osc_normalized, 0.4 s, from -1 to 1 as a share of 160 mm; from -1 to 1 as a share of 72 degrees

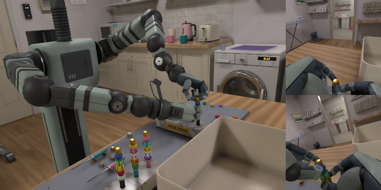R 662 100 108, 4 93 -37, 100 -4 0, 4, tips 14 26 104, 15 47 106, 5 38 53, -8 37 47. L 663 105 142, 49 -51 -71, -71 -70 1, 3, tips 14 -27 91, 15 -47 92, 5 -37 55, -8 -34 50. Base. Camera 1002 -510 410, -66 68 -32, 74 67 -8

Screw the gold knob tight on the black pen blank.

[0.000, 0.007, 0.003, 0.000, 0.000, 0.000, 1.00, 0.000, 0.000, 0.000, 0.000, 0.000, 0.000, 0.000, 0.000, 0.000, 0.000, 0.000, 0.000, 0.003, -0.021, 0.002, -0.004, -0.002, -0.300, 1.00, 0.004, -0.029, -0.022, 0.002, 0.025, -0.023, 0.001, -0.006, -0.015, 0.000, -0.006, -0.008, 0.000, 0.000, 0.000]
